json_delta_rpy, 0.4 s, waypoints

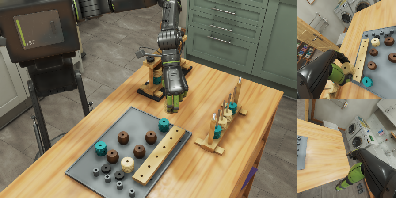R 579 -179 341, 0 0 -100, 100 0 0, 96, tips 15 -12 123, 21 106 124, 4 106 125, -13 107 122, -28 104 102. L 536 368 173, 0 0 -100, -99 17 0, 35, tips 15 -20 124, 24 -69 126, 6 -71 125, -10 -43 56, -22 -42 51. Base. Camera 1302 27 938, -71 24 -66, 34 94 -2

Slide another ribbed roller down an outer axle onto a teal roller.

{"right": {"position": {"x": 0.1, "y": 0.1, "z": 0.0}}, "left": {"position": {"x": -10.1, "y": 145.8, "z": 30.3}, "rotation": {"roll": 0.0, "pitch": 0.0, "yaw": 1.1}, "grip": 0.21, "thumb": {"thumb_x": 1.2, "thumb_y": -12.3, "thumb_z": -2.7}, "index": {"index_x": -1.0, "index_y": 7.1, "index_z": -1.8}, "middle": {"middle_x": -0.2, "middle_y": 5.1, "middle_z": -1.5}, "ring": {"ring_x": -0.1, "ring_y": -0.2, "ring_z": -0.1}, "little": {"little_x": 0.6, "little_y": -0.2, "little_z": 0.6}}}
